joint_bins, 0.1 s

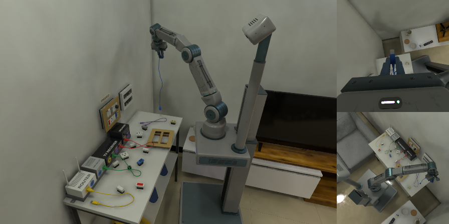R joints 38 30 -8 51 -17 88 61, 452 -459 530, -12 -38 -92, -96 29 0, 14. Torso joints 579. Camera 262 1116 961, 7 -86 -51, -100 -9 1

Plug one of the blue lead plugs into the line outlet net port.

128 128 128 128 128 128 128 0 128
